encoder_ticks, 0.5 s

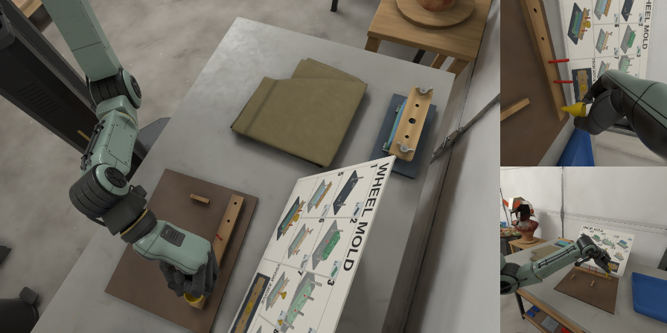R joints 104 22 97 23 -70 -82, -21 -673 86, -38 -55 -74, 82 -57 -1, 17, tips 19 32 148, 20 82 149, 8 52 83, -13 49 74. Torso joints 588. Base. Camera 120 -783 714, 13 39 -91, 85 -52 -10
3232,2297,3150,2314,1247,1113,17,19,32,148,20,82,149,8,52,83,-13,49,74,588,0,0,2048

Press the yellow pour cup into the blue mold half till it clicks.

3189,2301,3280,2312,1104,1146,1,20,45,145,21,69,146,8,52,76,-13,50,69,588,0,0,2048
